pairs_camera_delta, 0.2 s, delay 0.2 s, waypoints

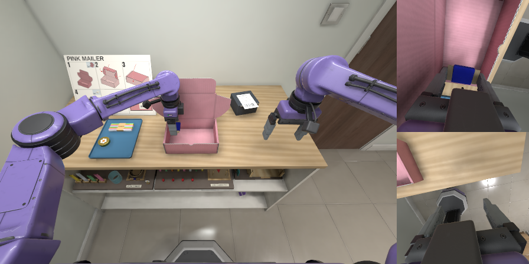R 270 9 514, 0 64 77, 100 2 -1, 94. L -103 -28 690, -1 64 76, 0 76 -64, 71. Base. Head 0 50. Camera 619, 0 -64 -77

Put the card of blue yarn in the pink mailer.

R: position x=-1 y=+1 z=-1 rotation rx=-0.3 ry=-0.5 rz=-0.1 | L: position x=-1 y=+12 z=+15 rotation rx=+0.0 ry=+0.1 rz=-0.1 grip=-10 | base forward=+0 left=+0 turn_left=+0.0 | head pan=+0.6 tilt=-0.1
